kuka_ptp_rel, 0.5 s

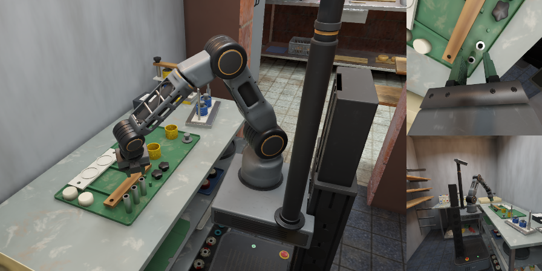R joints -36 20 111 -28 52 106, 443 192 942, 22 -29 -93, -79 -62 0, 34. Torso joints 466. Base. Camera -45 834 1575, 30 -78 -55, -94 -34 -2

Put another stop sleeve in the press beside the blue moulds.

PTP_REL {A1 -11.24, A2 11.93, A3 -10.43, A4 -14.72, A5 14.49, A6 21.65}
